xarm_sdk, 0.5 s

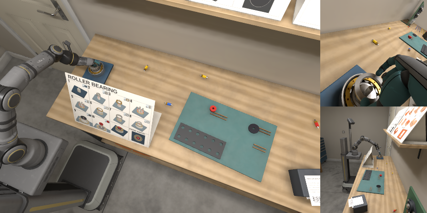R 598 -83 956, 30 5 -95, 18 -98 0, 33, tips 13 8 92, 13 70 92, 5 38 52. Base. Camera 168 -685 1871, 32 17 -93, 35 -94 -5
arm.set_servo_cartesian([598.5, -82.9, 955.5, 180.0, -17.8, 10.4])
arm.set_gripper_position(346)
arm.move_thumb(13.0, 8.4, 92.2)
arm.move_index(12.5, 69.8, 92.2)
arm.move_middle(5.4, 37.8, 52.4)
base.move(0.0, 0.0, 0.0)

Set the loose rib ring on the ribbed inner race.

arm.set_servo_cartesian([598.1, -82.2, 932.8, 180.6, -22.4, 10.2])
arm.set_gripper_position(186)
arm.move_thumb(12.7, 13.4, 91.4)
arm.move_index(13.7, 64.8, 91.3)
arm.move_middle(5.4, 37.8, 52.3)
base.move(0.0, 0.2, 0.0)
